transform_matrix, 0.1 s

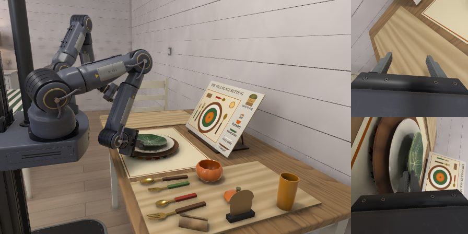R 393 -42 54, 66 63 -42, 30 29 91, 4. L 405 437 152, 81 -12 -57, -49 -67 -56, 79. Base. Camera 155 -1030 478, 37 89 -28, 93 -37 4
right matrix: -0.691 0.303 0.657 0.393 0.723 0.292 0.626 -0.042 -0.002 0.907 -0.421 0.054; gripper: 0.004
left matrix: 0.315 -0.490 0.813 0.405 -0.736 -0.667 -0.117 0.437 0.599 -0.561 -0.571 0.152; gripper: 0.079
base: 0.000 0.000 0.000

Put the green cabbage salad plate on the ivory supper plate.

right matrix: -0.689 0.304 0.658 0.392 0.724 0.291 0.625 -0.043 -0.001 0.907 -0.420 0.053; gripper: 0.026
left matrix: 0.315 -0.491 0.813 0.405 -0.736 -0.667 -0.117 0.437 0.599 -0.561 -0.571 0.152
